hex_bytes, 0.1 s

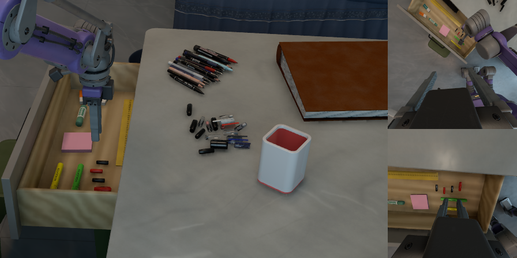R -181 830 1167, 0 100 0, -3 0 -100, 21. L -350 446 1149, 0 100 0, 70 0 -72, 80. Camera 979, 3 57 82, 100 -5 0

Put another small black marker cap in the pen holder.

7FF801906800800800BD5800800800800800800000
